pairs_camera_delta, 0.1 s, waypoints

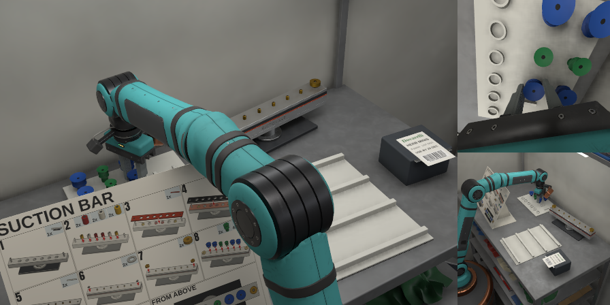R -219 59 1326, 5 81 58, -82 -30 48, 36. Base. Camera 849, -4 -81 -59

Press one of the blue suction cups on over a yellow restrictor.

position x=+0 y=+0 z=-1 rotation rx=+0.3 ry=-0.1 rz=+0.1 grip=-10 | base forward=+0 left=+1 turn_left=+0.0
